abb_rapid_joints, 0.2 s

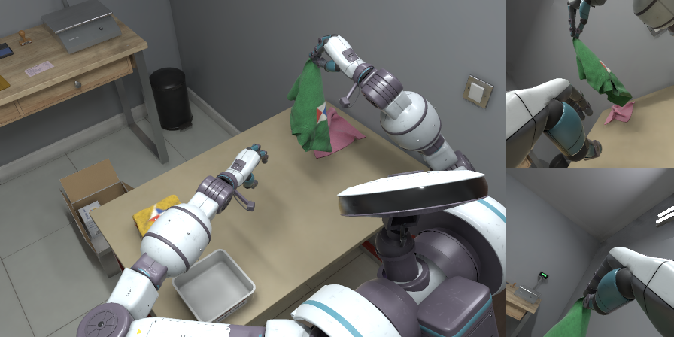R joints 67 50 -3 133 18 -71 38, 711 -357 554, 86 -9 -51, 50 -5 86, 0, tips 20 46 154, 27 63 155, 6 59 153. L joints 105 44 -84 115 63 -19 18, 694 -101 259, 26 -54 -80, -35 72 -60, 56, tips 21 -20 153, 30 -96 155, 6 -96 155. Torso joints 438. Base. Camera -140 536 1307, 57 -42 -70, -63 -77 -5
T_ROB_R: MoveAbsJ [66.6,49.6,-3.3,133.3,17.9,-70.8,37.6], vmax, fine, tool0;
T_ROB_R: g_MoveTo 0.0;
T_ROB_R: Set_thumb [19.5,45.9,154.2];
T_ROB_R: Set_index [27.0,63.1,154.8];
T_ROB_R: Set_middle [5.6,58.6,153.4];
T_ROB_L: MoveAbsJ [104.6,43.5,-83.7,114.6,63.2,-18.9,18.4], vmax, fine, tool0;
T_ROB_L: g_MoveTo 55.6;
T_ROB_L: Set_thumb [21.3,-20.0,153.5];
T_ROB_L: Set_index [29.7,-96.0,154.6];
T_ROB_L: Set_middle [5.9,-96.0,154.8];
Set_torso [437.8];
Set_base [0.0,0.0,0.0];

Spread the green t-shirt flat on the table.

T_ROB_R: MoveAbsJ [70.2,47.7,-6.1,133.0,15.6,-71.1,37.5], vmax, fine, tool0;
T_ROB_R: Set_thumb [24.5,77.1,141.8];
T_ROB_R: Set_index [28.8,42.6,146.5];
T_ROB_R: Set_middle [6.5,52.1,149.7];
T_ROB_L: MoveAbsJ [106.1,44.4,-84.8,114.7,65.9,-18.9,16.9], vmax, fine, tool0;
T_ROB_L: g_MoveTo 55.8;
T_ROB_L: Set_thumb [21.2,-19.8,153.4];
T_ROB_L: Set_index [29.6,-95.7,154.7];
T_ROB_L: Set_middle [6.0,-96.1,154.8];
Set_base [0.0,0.1,0.0];
